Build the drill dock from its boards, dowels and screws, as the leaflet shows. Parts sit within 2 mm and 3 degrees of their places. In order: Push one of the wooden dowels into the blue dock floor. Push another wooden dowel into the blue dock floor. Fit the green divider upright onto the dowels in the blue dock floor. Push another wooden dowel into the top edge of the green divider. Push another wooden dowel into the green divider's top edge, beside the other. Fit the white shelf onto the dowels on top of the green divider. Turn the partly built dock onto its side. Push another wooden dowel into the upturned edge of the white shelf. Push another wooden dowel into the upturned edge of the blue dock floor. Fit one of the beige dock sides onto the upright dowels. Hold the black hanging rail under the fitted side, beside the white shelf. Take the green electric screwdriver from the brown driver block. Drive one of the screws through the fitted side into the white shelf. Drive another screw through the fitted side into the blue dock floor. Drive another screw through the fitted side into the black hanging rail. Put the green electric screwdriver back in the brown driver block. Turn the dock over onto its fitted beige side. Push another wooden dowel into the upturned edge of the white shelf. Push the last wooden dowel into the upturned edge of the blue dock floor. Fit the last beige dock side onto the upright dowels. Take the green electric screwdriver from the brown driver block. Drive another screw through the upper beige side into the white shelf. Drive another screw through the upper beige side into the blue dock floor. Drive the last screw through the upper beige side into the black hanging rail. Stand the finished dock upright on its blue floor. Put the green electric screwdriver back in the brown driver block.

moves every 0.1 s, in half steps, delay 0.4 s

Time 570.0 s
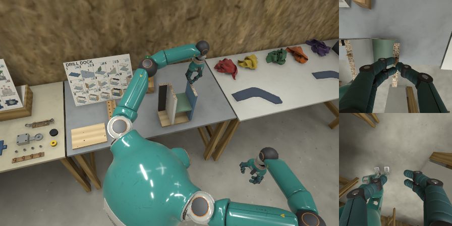C554 R616759348500600500573501431036t500473645i512526647m488526646e616674277 L550729481494600500596506528000t500509645i512491647m488496645e485681450

L500508500
L500508500
L500508500
hold
hold
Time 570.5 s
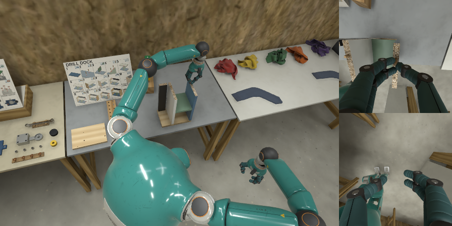C554 R616758348500600500573501431036t500473645i512526647m488526646e616674277 L549730481494600500596506528000t500509645i512491647m488496645e485682451

hold
Lt500498500i500503499
Lt500499500i500501500
Lt500502500i500498500m500498500
Lt500503500i500497500m500497500
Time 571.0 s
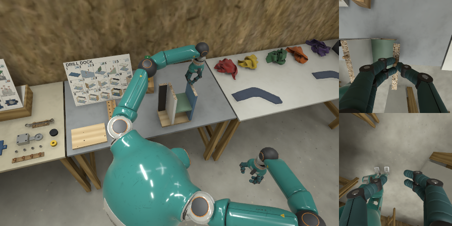C554 R616759348500600500573501431036t500473645i512526647m488526646e616674278 L549731481494600500596506528000t500509645i512492647m488496645e485683451

Lt500504499i500496499m500495500
Lt500508500i500492500m500490501
Lt500512500i500488500m500485501
Lm500486501
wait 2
Lt500501500
